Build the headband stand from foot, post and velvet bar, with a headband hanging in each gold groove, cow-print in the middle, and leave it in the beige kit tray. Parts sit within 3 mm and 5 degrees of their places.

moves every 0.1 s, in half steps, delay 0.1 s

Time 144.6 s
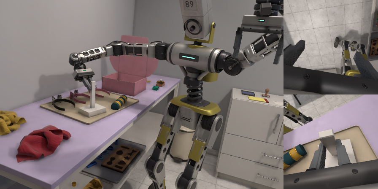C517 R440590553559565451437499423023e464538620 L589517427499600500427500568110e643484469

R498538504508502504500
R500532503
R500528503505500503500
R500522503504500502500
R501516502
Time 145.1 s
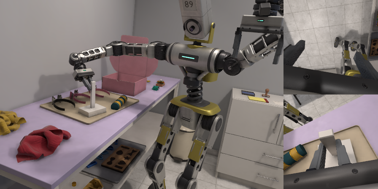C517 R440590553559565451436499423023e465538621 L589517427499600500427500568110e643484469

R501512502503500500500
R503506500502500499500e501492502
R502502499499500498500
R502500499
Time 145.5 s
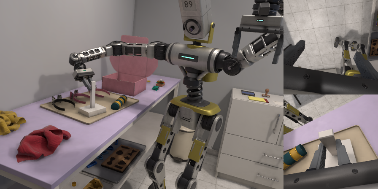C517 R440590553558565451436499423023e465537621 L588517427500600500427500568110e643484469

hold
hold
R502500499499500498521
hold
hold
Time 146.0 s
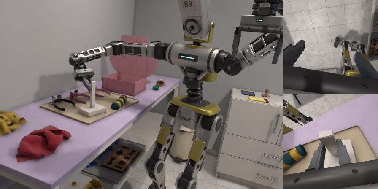C517 R440590553559564451436499423044e465537621 L588517426500600500427500568110e643484469

hold
R498498504
R489486511
R479474522504504502500
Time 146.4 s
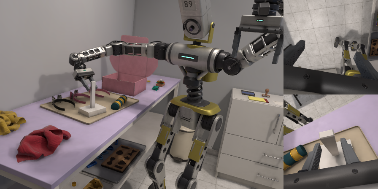C517 R439588554559564451436499423044e465537621 L588517426500600500427500568110e643484469

R473464537514512502500
R477466549521524501500
R497486551531536501500
R522510551538542500500
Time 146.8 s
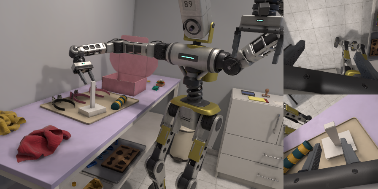C517 R435582564550573452424510436044e468534629 L588517426500600500427500568110e643484469

R545526554541544501500
R560536557542544502530
R577546562544544501500
R589552565544544501500
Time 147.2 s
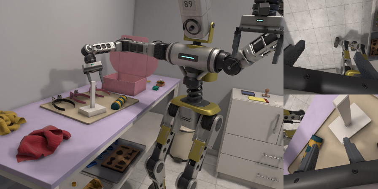C517 R445588574536585462409522465070e477533642 L588517427500600500427500568110e643484469

R594554564545544503500e565500560
R593552557542542502500e557498547
R587546549540538502500e543494532
R574538539535532503500e528492519
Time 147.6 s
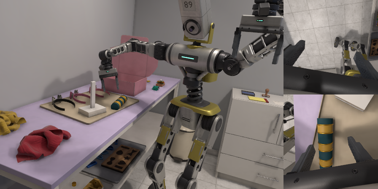C517 R467601589523596485403524508074e493532657 L588517427500600500427500568110e642484469

R552528528527522502500
R532516518516514500500
R515508509507508499500
hold
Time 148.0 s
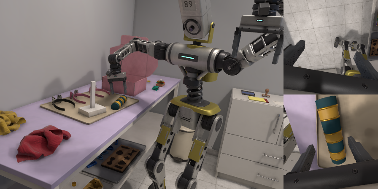C517 R475605594520598495405521523074e495531658 L588517426500600500427500568110e643484469

hold
R500516500
R502534499500498500500
R502546499
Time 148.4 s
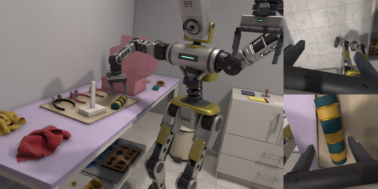C517 R475608594521598495405521523074e495531658 L588517426500600500427500568110e643484469

R502550499
R504546499
R504536499
R502526499
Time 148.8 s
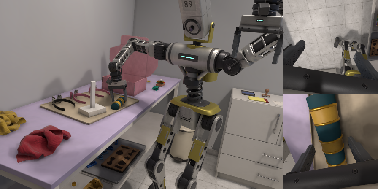C517 R476618593521598496405521522074e490531655 L588517426500600500427500568110e643484469

R502518499
R500510500
hold
hold
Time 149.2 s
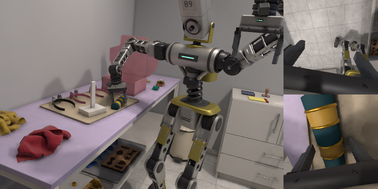C517 R476621593521598495405521522074e489531654 L588517426500600500427500568110e643484469

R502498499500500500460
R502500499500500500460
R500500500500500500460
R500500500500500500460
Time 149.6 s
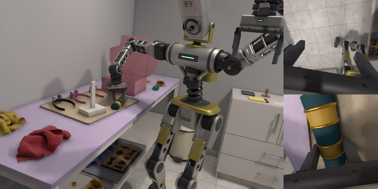C517 R476621593521598495405521522049e489531654 L588517426500600500427500568110e643484469

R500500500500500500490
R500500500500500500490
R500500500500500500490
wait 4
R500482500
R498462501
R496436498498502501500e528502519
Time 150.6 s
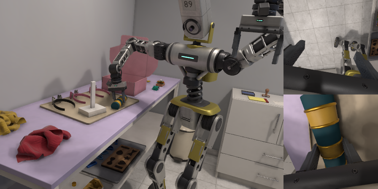C517 R476617593521598495405521522050e490531655 L588517426500600500427500568110e643484469

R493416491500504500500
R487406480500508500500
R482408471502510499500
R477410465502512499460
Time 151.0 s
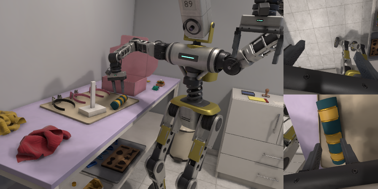C517 R474600590520598494406520527039e494531657 L588517426500600500427500568110e643484469

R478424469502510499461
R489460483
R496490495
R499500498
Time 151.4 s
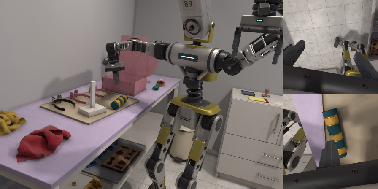C517 R471587585520598494408521532000e490532654 L588517426500600500427500568110e643484469

hold
R500500500500500500540
R502510503500500503540
R505524509502498506540
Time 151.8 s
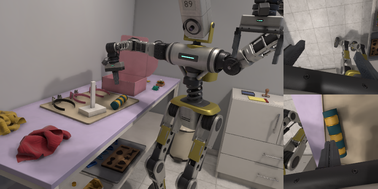C517 R471588585519598494407520532031e490532655 L588517426500600500427500568110e643484469

R508540514503496510537
R511556517504496515500
R513564520506496518500
R513564520505496519500
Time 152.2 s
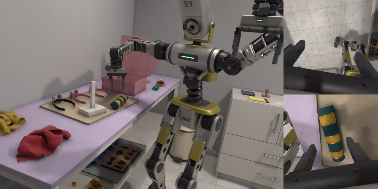C517 R473600589509600498405509529068e493530656 L588517427500600500427500568110e643484469

R511560517502496516500
R510556513503496510500
R503548508502498506500
R497538502
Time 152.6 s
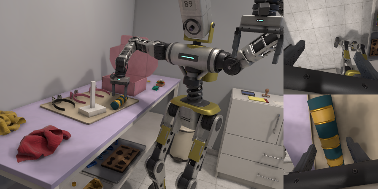C517 R475612592500600500404500527068e492529656 L588517426500600500427500568110e643484469

R492522503
R488504504e501508502
R485494504
R484490505
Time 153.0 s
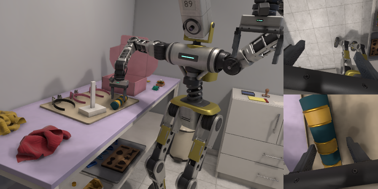C517 R473614593500600500404500527068e492530656 L588517427500600500427500568110e643484469

R484492505
R484492505
R488494501
hold
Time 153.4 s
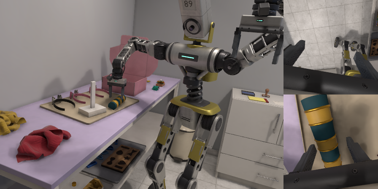C517 R470612594500600500404500527068e492530656 L588517427500600500427500568110e643484469

hold
R501502502
R507510499
R512520499
R509532498
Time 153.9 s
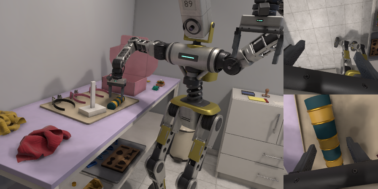C517 R470613593500600500404500527068e492530656 L588517426500600500427500568110e643484469

R503540498
R500534500
R498522501
R500516500
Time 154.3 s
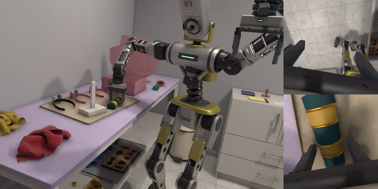C517 R471621593500600500404500527068e488531653 L588517426500600500427500568110e643484469

R500514500
hold
hold
R500500500501500502460
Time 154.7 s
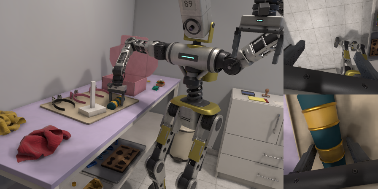C517 R471623593500600500404500527068e488531653 L588517426500600500427500568110e643484469

R500500500501500502460
R500500500500500500460
R500500500500500500490
R500500500500500500490
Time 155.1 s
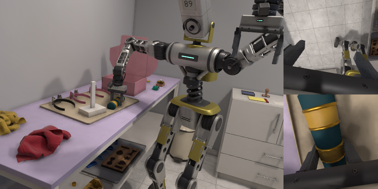C517 R471623593500600500404499527049e487531653 L588517426500600500427500568110e643484469

R500500500500500500490
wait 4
R500484500
R499464498
R499438493497500500500
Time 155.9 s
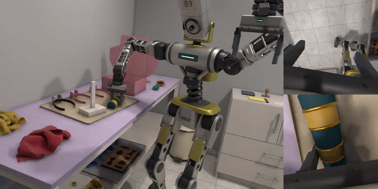C517 R471620593500600500404500527049e489530654 L588517426500600500427500568110e643484469

R496418485
R491412469495500504500e514506512
R484416454494500505500
R481418446491500505500
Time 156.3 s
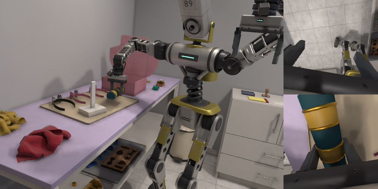C517 R469601587497600496404498527049e492531656 L588517427500600500427500568110e643484469

R479418445491500505500
R474420444491504505500
R468422444491510502500
R462424446492514499500
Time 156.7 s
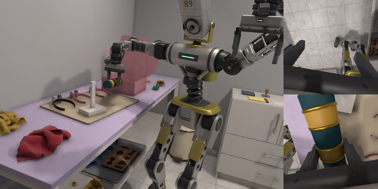C517 R465586576495599490404498529049e487531652 L588517427500600500427500568110e643484469

R456428448493518498500
R451434447496522498500
R445442446499526496500
R441464447507528492500
